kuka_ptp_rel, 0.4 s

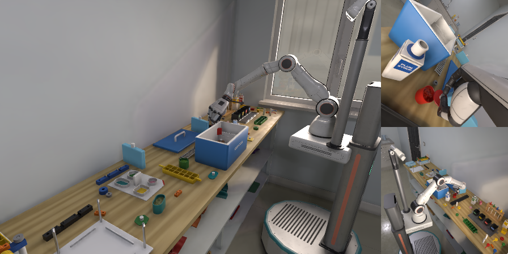R joints -13 41 85 40 60 -146, 688 301 82, 28 13 -95, -20 98 7, 0, tips 25 52 154, 26 80 157, 9 64 89, -15 61 80, -31 59 72. Torso joints 568. Base. Camera -318 1581 666, 65 -67 -35, -71 -70 2

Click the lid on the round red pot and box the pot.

PTP_REL {A1 0.12, A2 0.61, A3 -1.51, A4 -0.18, A5 0.29, A6 0.02}
SET_index({index_x -0.7, index_y 0.0, index_z -0.9})
SET_middle({middle_x 0.0, middle_y -1.0, middle_z 3.1})
SET_ring({ring_x 0.1, ring_y -0.9, ring_z 2.2})
SET_little({little_x 0.9, little_y -1.3, little_z 2.5})
